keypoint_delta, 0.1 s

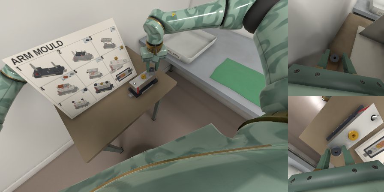R 42 389 399, 0 100 1, -97 0 -23, 35. L -425 427 420, 43 58 69, 85 0 -53, 37. Base. Camera 482, 0 86 51, 100 0 0

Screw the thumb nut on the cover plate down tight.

R500501500485499494514499504 L500500500 B500500500
